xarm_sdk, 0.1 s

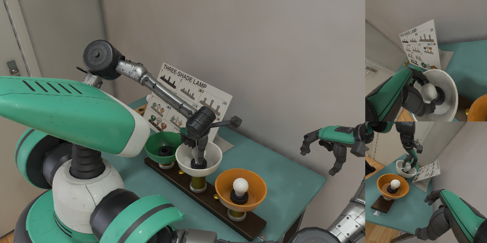R 540 -331 274, 2 14 -99, 18 97 14, 70, tips 15 5 124, 23 90 125, 6 89 125, -10 40 66, -21 39 60. L 415 -8 188, 1 0 -100, -60 -80 0, 50, tips 15 -14 125, 23 -79 126, 6 -78 126, -10 -40 66, -22 -40 59. Base. Camera -137 -504 823, 57 59 -57, 71 -70 -1
right.set_servo_cartesian([540.0, -331.1, 273.6, 171.7, -0.4, 169.7])
right.set_gripper_position(619)
right.move_thumb(14.8, 4.7, 124.2)
right.move_index(23.5, 89.7, 124.9)
right.move_middle(6.0, 89.3, 125.1)
right.move_ring(-9.6, 39.9, 66.0)
right.move_little(-21.1, 38.8, 59.7)
left.set_servo_cartesian([415.0, -8.3, 188.2, -179.7, -0.3, -36.7])
left.set_gripper_position(439)
left.move_thumb(14.9, -13.8, 124.7)
left.move_index(23.3, -78.8, 125.5)
left.move_middle(6.0, -77.9, 125.8)
left.move_ring(-9.8, -40.1, 65.7)
left.move_little(-21.5, -39.5, 59.2)
base.move(0.0, 0.0, 0.0)

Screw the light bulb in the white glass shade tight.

right.set_servo_cartesian([539.9, -330.9, 273.7, 171.7, -0.4, 169.7])
right.set_gripper_position(618)
right.move_thumb(14.9, 4.7, 124.3)
right.move_middle(6.1, 89.2, 125.1)
right.move_little(-20.8, 38.8, 59.7)
left.set_servo_cartesian([414.8, -7.9, 188.4, -179.8, -0.3, -36.7])
left.set_gripper_position(363)
left.move_thumb(14.9, -17.8, 124.7)
left.move_index(23.3, -73.8, 125.5)
left.move_middle(6.0, -71.9, 125.8)
left.move_ring(-9.8, -40.0, 65.7)
left.move_little(-20.9, -39.5, 58.5)
